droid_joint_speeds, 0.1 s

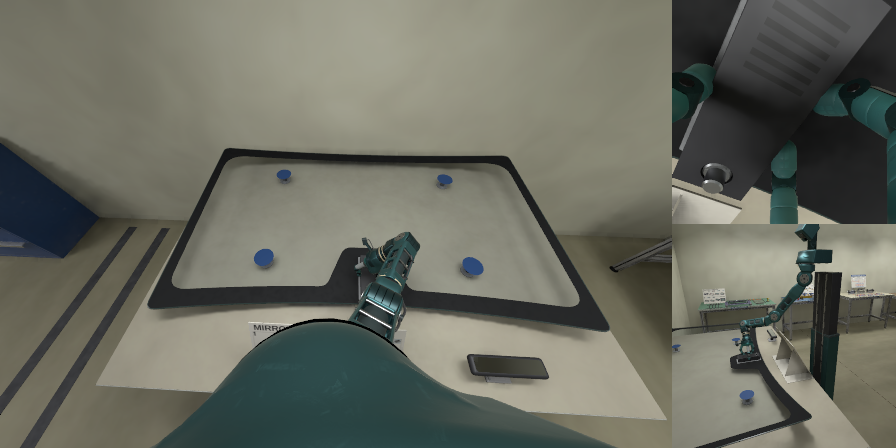R joints 37 33 47 36 -99 62, 468 -204 67, 1 2 -100, -16 -99 -2, 57, tips 0 -54 152, 24 14 149, -24 14 149. Torso joints 833. Base. Camera 105 -11 900, 60 -7 -79, -12 -99 0

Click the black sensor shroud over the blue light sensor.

[0.00, 0.04, -0.13, -0.01, 0.07, -0.05, 0.71, 0.000, -0.200, 0.010, 0.110, 0.070, 0.050, -0.110, 0.070, 0.050, 0.000, 0.000, 0.000, 0.00]
